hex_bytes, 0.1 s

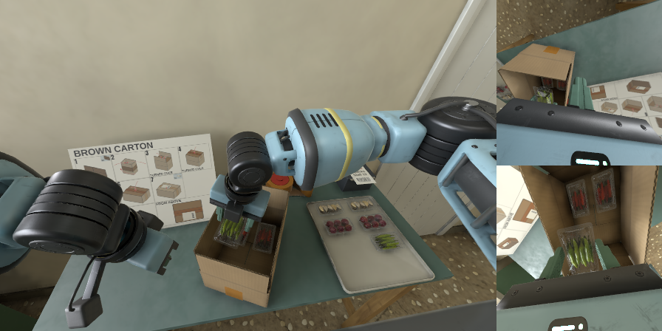R -32 411 287, -16 98 13, 94 19 -29, 58. L -160 378 180, 10 97 23, -94 2 34, 0. Base. Head -9 40. Camera 621, 0 64 76, 100 0 0

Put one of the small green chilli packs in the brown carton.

7D382B9468207FC8037F8800800800800800800FF2800800800800800
